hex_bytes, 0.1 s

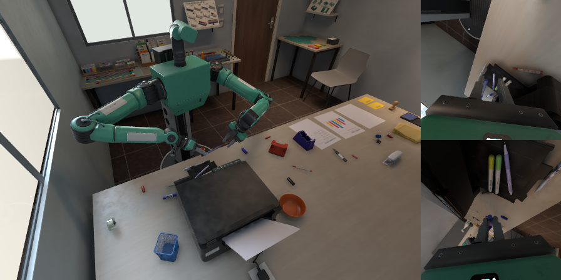R -55 759 742, 76 65 3, -51 58 63, 11. L 79 749 815, -54 84 2, 60 40 -69, 32. Base. Camera 927, -1 67 75, 100 2 0

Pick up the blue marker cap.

7DF78F6AF79E87574FFFF8FD8388276E08056B4B6A800800800
